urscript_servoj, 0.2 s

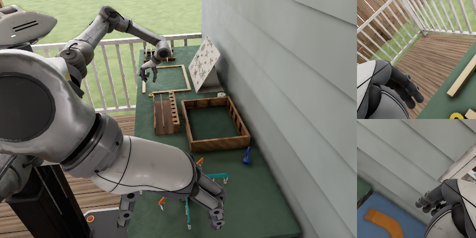R joints 6 97 43 112 99 -99 28, 443 -530 547, 0 0 -100, 100 0 0, 104, tips 9 -10 133, 25 112 135, 7 113 135, -11 113 131. L joints 83 94 -120 78 -81 89 -27, 377 672 144, -1 -1 -100, 94 -34 0, 40, tips 14 -23 134, 26 -79 136, 7 -79 136, -11 -43 71. Torso joints 771. Base. Camera 451 -729 852, 6 80 -59, 99 -10 -4
servoj([0.0965, 1.6877, 0.7564, 1.9586, 1.7263, -1.7223, 0.4944]) # right
rq_move(0) # right
set_thumb([0.009, -0.010, 0.133]) # right
set_index([0.025, 0.112, 0.135]) # right
set_middle([0.007, 0.113, 0.135]) # right
set_ring([-0.011, 0.113, 0.131]) # right
servoj([1.4572, 1.6452, -2.1000, 1.3618, -1.4131, 1.5463, -0.4753]) # left
rq_move(157) # left
set_thumb([0.014, -0.023, 0.134]) # left
set_index([0.026, -0.079, 0.136]) # left
set_middle([0.007, -0.079, 0.136]) # left
set_ring([-0.011, -0.043, 0.071]) # left
set_torso([0.771])
set_base([0.000, 0.000, 0.0000])

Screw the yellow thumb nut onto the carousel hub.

servoj([0.0954, 1.6858, 0.7570, 1.9600, 1.7247, -1.7234, 0.4940]) # right
servoj([1.3523, 1.5663, -2.1355, 1.2593, -1.3237, 1.4373, -0.4646]) # left
rq_move(156) # left
set_thumb([0.014, -0.022, 0.134]) # left
set_ring([-0.011, -0.044, 0.071]) # left
